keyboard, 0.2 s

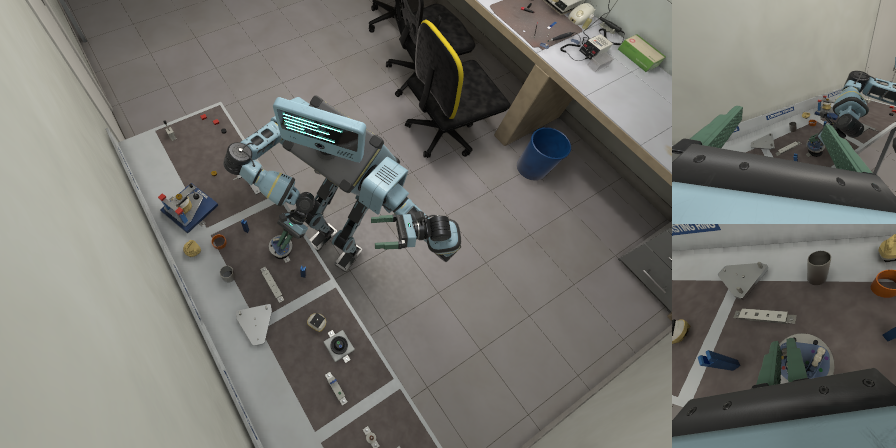R -149 1570 708, -45 68 -58, -79 0 62, 10. L 189 1240 610, -100 7 -5, -3 33 94, 110. Base. Camera 2513, 4 89 46, 100 -4 0

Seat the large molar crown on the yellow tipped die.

R> a1 f5 x3
